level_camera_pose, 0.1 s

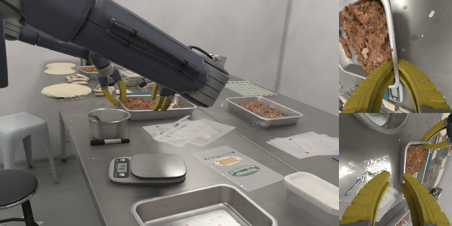R -23 370 1232, -22 78 58, -18 -62 76, 30. L -191 438 1428, 37 92 15, -85 40 -34, 2. Camera 1243, 2 31 95, 100 -5 0
R494593558478578558482438576030 L452609607537592515415540466002

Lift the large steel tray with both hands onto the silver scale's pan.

R494597569482575563484434574029 L444608606537592511412539474000
